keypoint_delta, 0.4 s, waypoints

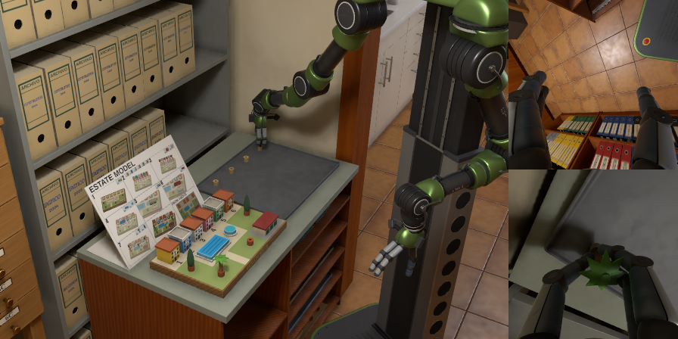R 27 1274 2325, 0 100 0, 23 0 -97, 0, tips 0 -5 146, 12 15 147, -12 7 146. L 402 1172 1372, -38 90 -22, 79 43 44, 126, tips 0 75 145, 12 -74 147, -12 -74 147. Base. Camera 2095, 0 52 85, 100 0 0

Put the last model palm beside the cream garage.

R499445477498499504500499495t500503499i500495498m500500501 L500500500500500501500500500 B500500500
